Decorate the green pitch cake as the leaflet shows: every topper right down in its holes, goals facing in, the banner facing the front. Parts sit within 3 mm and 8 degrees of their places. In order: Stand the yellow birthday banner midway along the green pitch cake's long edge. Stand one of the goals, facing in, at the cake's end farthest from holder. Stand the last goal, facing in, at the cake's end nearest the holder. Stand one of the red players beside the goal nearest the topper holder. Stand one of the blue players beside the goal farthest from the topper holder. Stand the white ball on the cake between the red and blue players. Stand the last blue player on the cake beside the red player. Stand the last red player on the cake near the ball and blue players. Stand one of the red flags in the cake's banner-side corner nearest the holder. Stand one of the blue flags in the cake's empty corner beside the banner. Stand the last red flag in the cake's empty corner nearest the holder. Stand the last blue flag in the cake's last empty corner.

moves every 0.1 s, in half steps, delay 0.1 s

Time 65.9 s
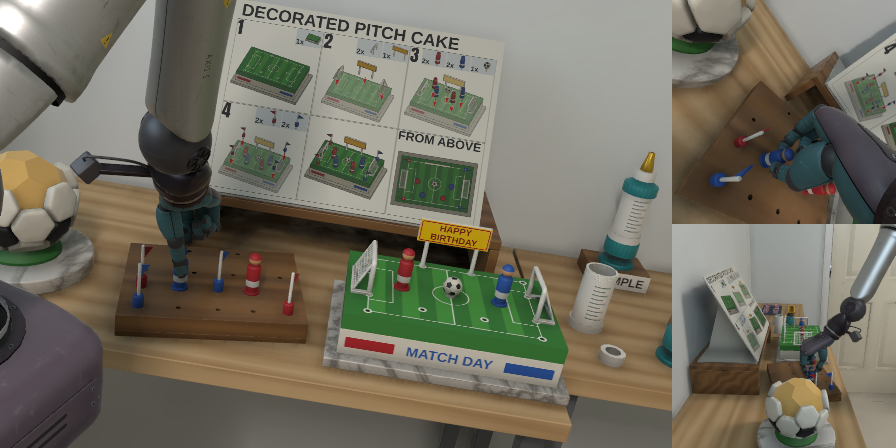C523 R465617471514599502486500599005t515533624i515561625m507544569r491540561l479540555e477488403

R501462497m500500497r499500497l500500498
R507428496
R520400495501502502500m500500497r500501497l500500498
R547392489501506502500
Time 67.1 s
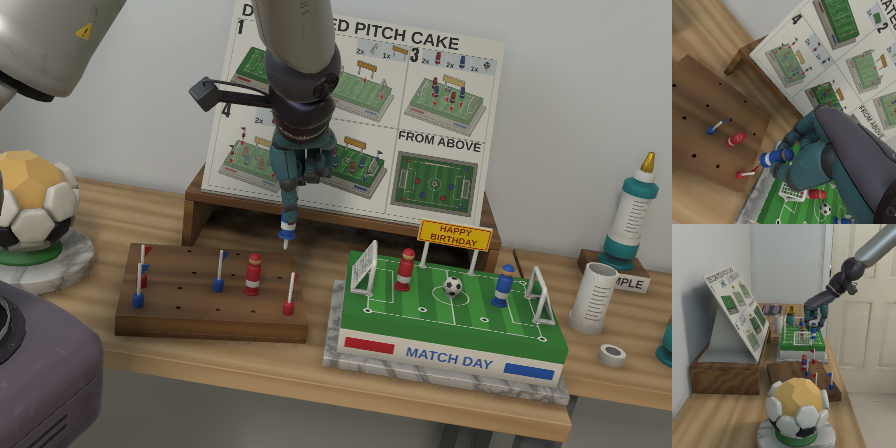C523 R504590464513599502497498600006t515533624i515561625m507545563r490543556l478541551e483479373

R635476474501510502500
R635480474502508499500
R635488474502510499500
R628508474502510499500
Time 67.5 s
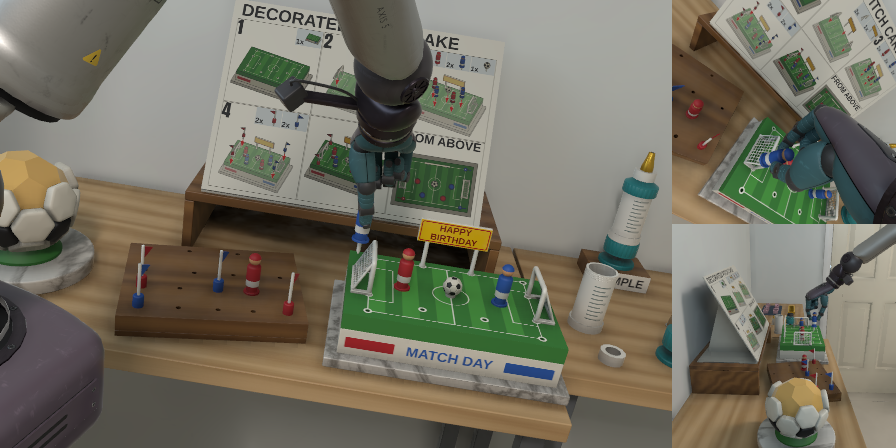C523 R527587460513599502502497600006t515533624i515561625m507545563r490543556l478541551e492484368

R615540476502510499500
R589566482500508500500
R555578487500506500500
R525564495
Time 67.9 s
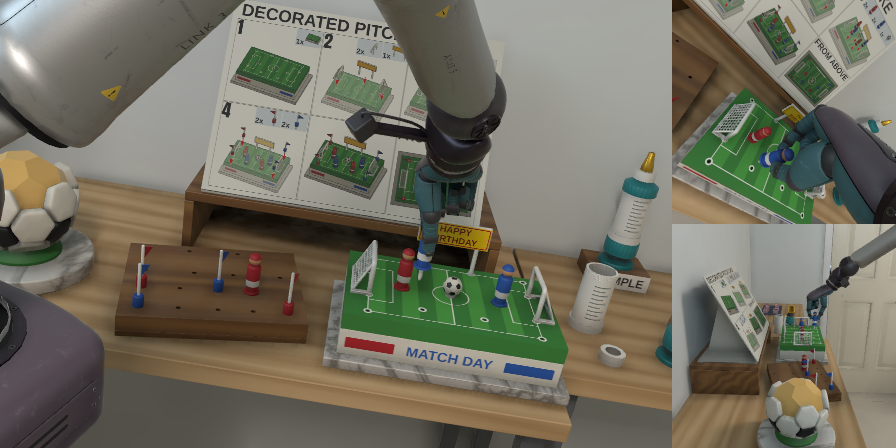C523 R544595457512599502507497600006t515533624i515561625m507545563r490543556l478541551e502493367

R505538497502502499500
hold
hold
hold
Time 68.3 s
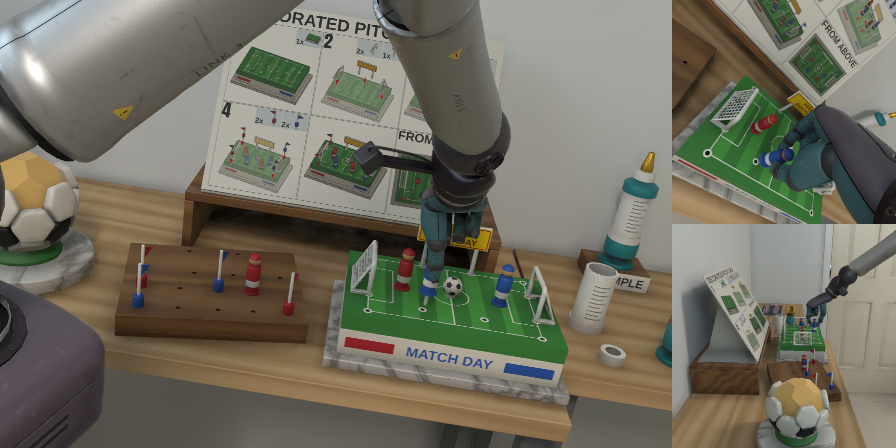C523 R545600457513599502508497600006t515533624i515561625m507545563r490543556l478541551e504496368

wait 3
R496498498
hold
hold
R497498499
hold
hold
R497500499
R497502502499500498500
R497506502
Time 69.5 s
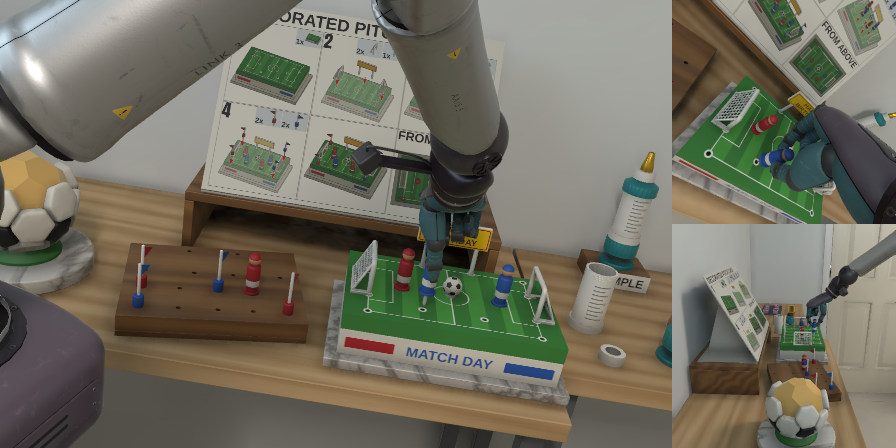C523 R544601457513599502508497600006t515533624i515561625m507545563r490543556l478541551e504496368

R497510502
R497512499499500498500
R497514499
R497512499
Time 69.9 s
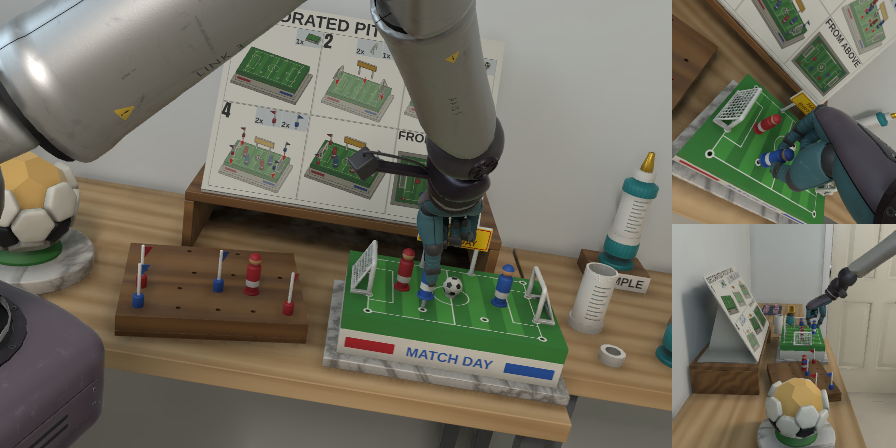C523 R544603458514599502508497600006t515533624i515561625m507545563r490543556l478541551e505496369

R497512499
R499512498
R499514498
R499514498
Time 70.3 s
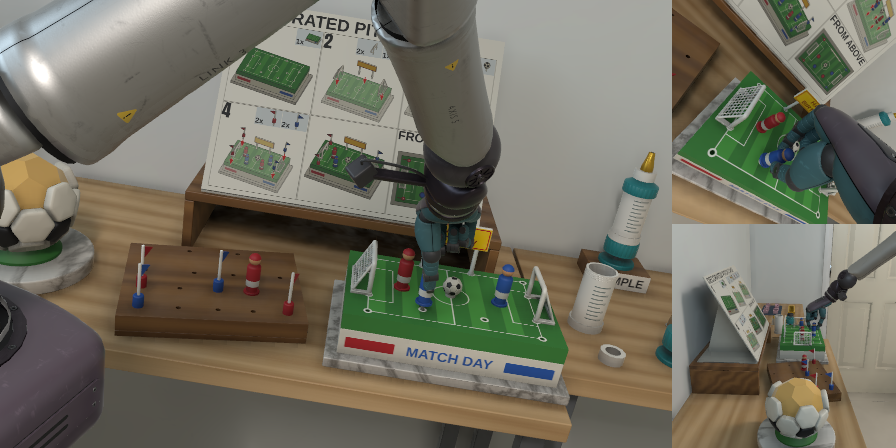C523 R544605458514599502508497600006t515533624i515561625m507545563r490543556l478541551e506498369

R499514498
R499510498
hold
hold
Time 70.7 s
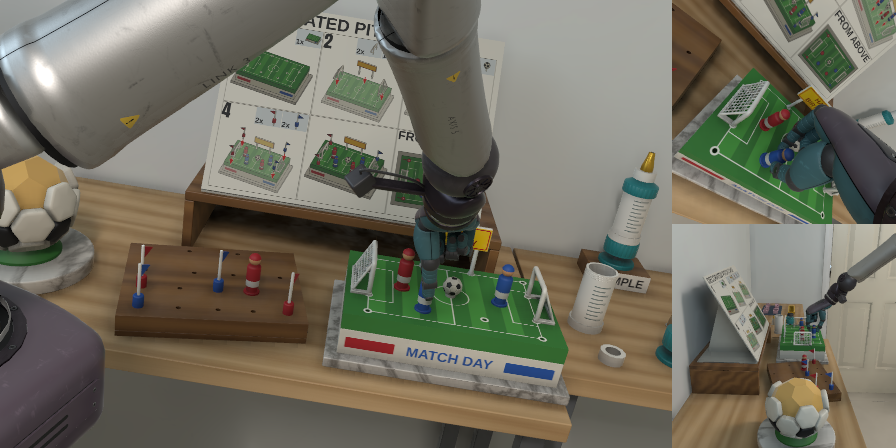C523 R544607458514599502508497600006t515533624i515561625m507545563r490543556l478541551e507499370

hold
Rt500505499i501495499
R497498499t500499500i500499500
R497494499t500498500i500502500
R497488499t500496500i500504500
R499470498t500490500i500511500m500500502r500499502l500499502
R493448499t500488500i500511500m500497504r501496503l501497503
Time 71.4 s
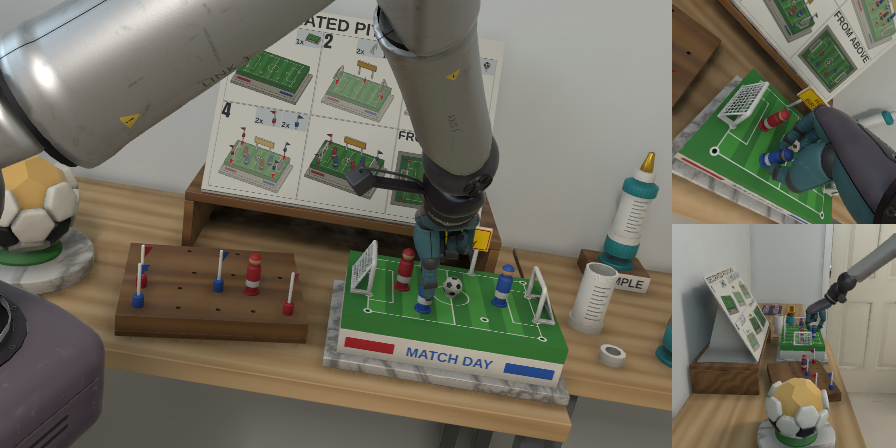C523 R544606458514599501508497600013t515528625i515567626m507545563r490543556l478541551e506498369

R467440507500496500500t500492500m500498507r500499505l501498505
R434446517500492500500m500498508r500499503
R399470529498488501500m499500506r500501505
R382492535497486499500m499501504l500500502
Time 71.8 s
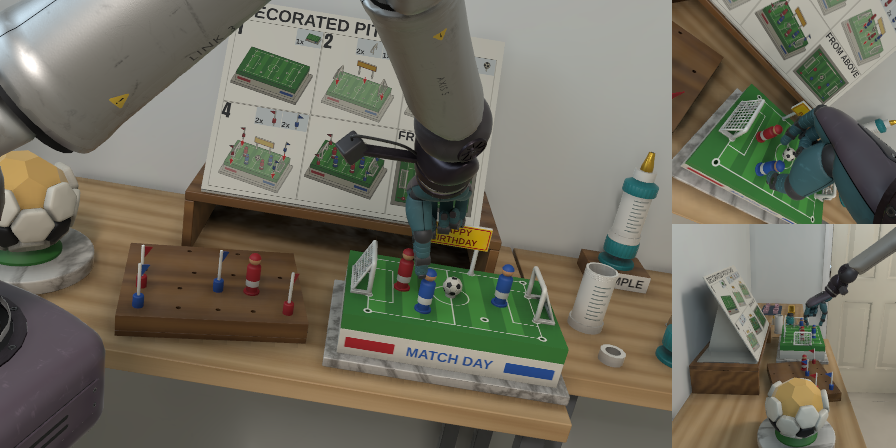C523 R534597461514599502503498600024t515520625i515574626m506543572r490541562l479539556e500491370

R372510538497486499500m500501502r500501503
R369516537499486498500m500501502r500500502l500500502
R369520537500486500500
R369520537498484501500l501500502
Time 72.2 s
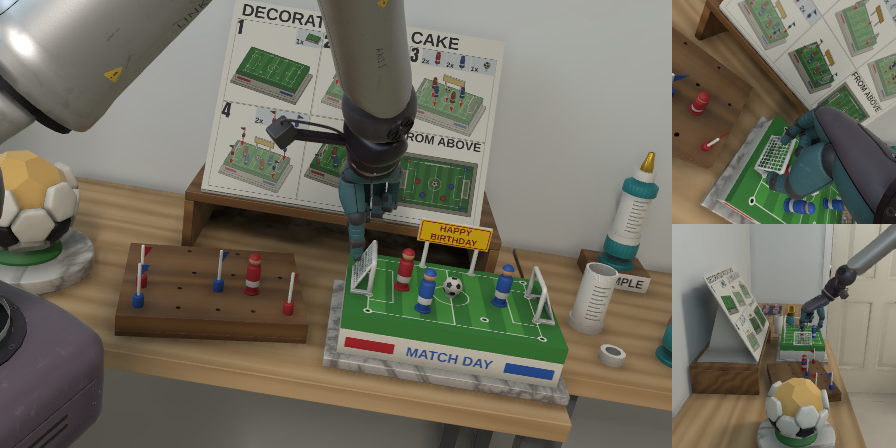C523 R512600467514599502495499600025t515519625i515575626m506544574r490541565l478539558e493487377

R371526536498484501500r500499501
R376530536498486501500
R397538529500488500500
R424540520500492500500
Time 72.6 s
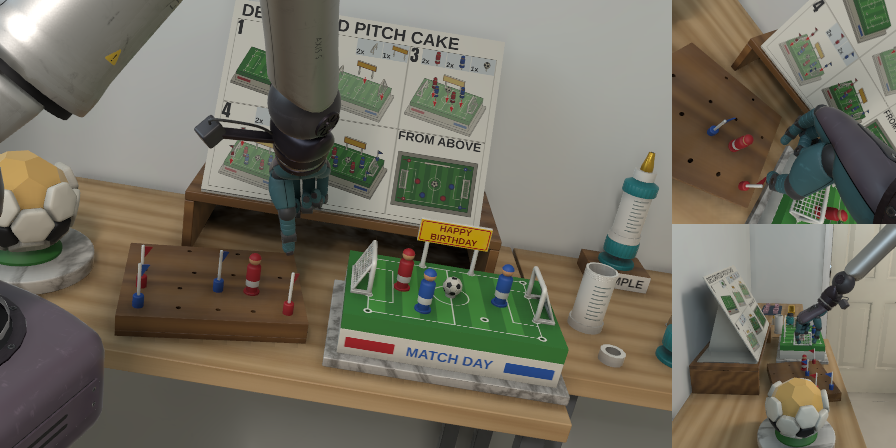C523 R494604472514599502488500599025t515519625i515575626m506544574r490540566l479539560e488486387

R458530510
R481516504500498500500
hold
hold
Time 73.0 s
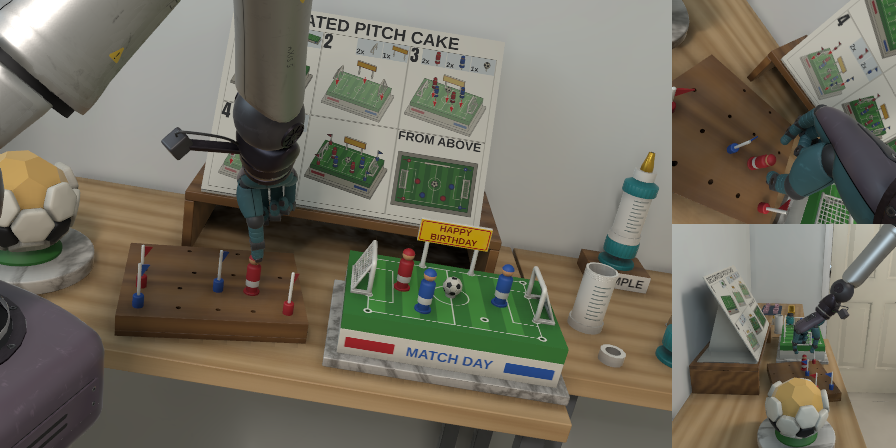C523 R489608474514599502486500599025t515519625i515575626m506544574r490540566l479539560e487487391

hold
hold
hold
R501498497
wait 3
R500526500t500506500i500495500
R500550500
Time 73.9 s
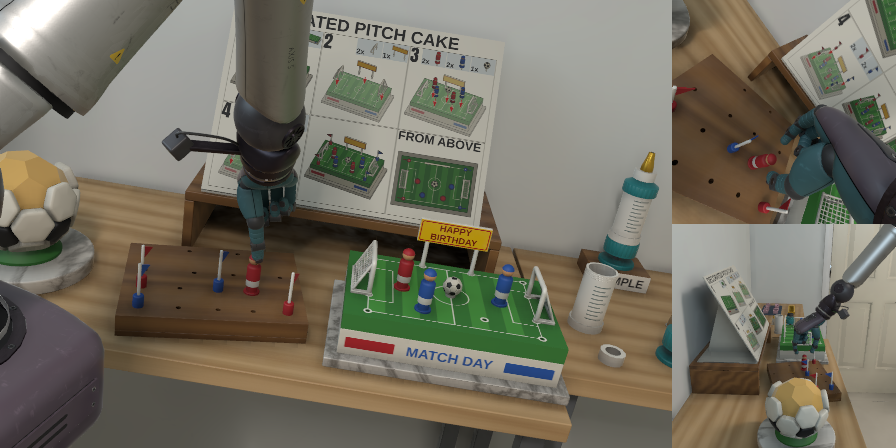C523 R489610474514599502486500599021t515522625i516573626m506544574r490540566l479539560e488488391

R500558500t500506500i500495500
R500544500t500505500i500494500
R499524498t500505500
Rt500505500i500494500
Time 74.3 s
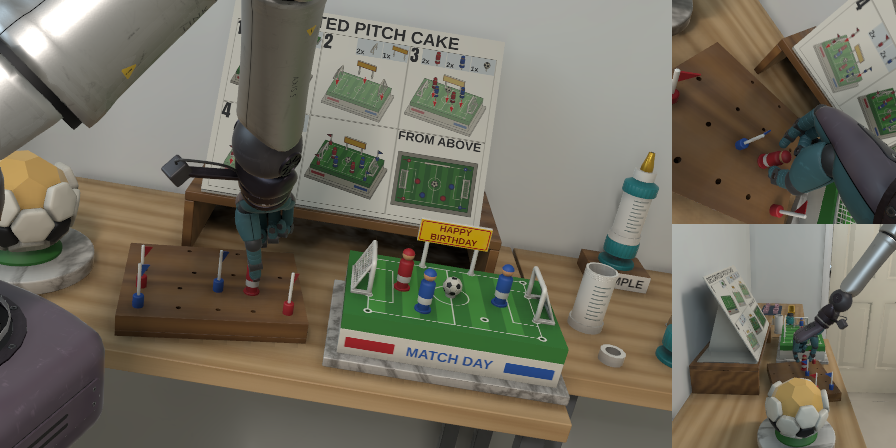C523 R489617474514599502486500599012t515528625i516567626m506544574r490540566l479539560e492493395

Rt500505500i500494500
Rt500505500i500494500
Rt500505500i500494500
Rt500504499i500496499
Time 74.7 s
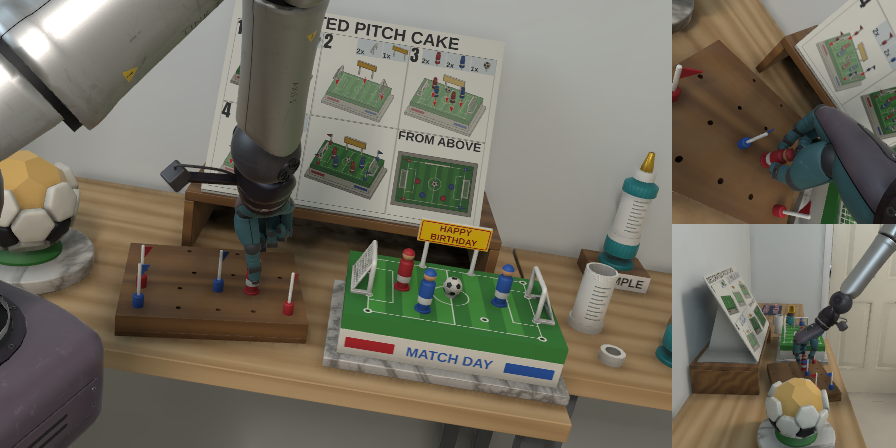C523 R489618474514599502486500599006t515532625i515562626m506544574r490540566l479539560e492494395

Rt500508497i501492497m500500498r500500498l500500498
Rt501511496i502489496m500500497r500500497l500500497
Rl501500497
Rt501512497i502489497m500500497r500500497l501501497
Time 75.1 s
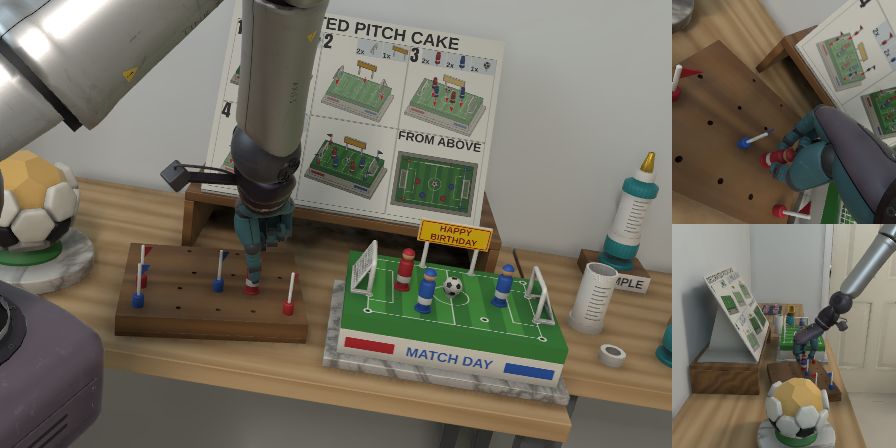C523 R489618474514599502486500599005t515532624i516561626m506544572r490540563l479539557e492494395

Rm500500497r500500497
Rm500500497l500500498
R499486498m500500497r500500497l500500498
R499462498
